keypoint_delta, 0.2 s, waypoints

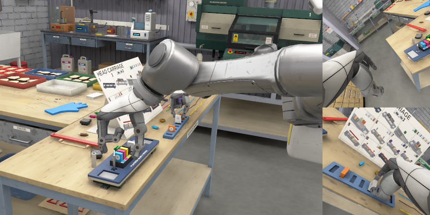R 104 495 1408, 0 100 0, -92 0 39, 9, tips 16 32 134, 17 69 135, 7 47 72, -11 45 63. L -76 321 664, 0 100 0, 97 0 -25, 37, tips 13 -14 134, 16 -88 136, 7 -47 80, -11 -43 71. Base. Camera 551, 2 31 95, 100 -5 0

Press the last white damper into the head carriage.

R488473475492501504509501497t502523492i503479492m500500497r500501498 L500500500496500501505500499t500500500i500500500m500500500r500500500 B500500500
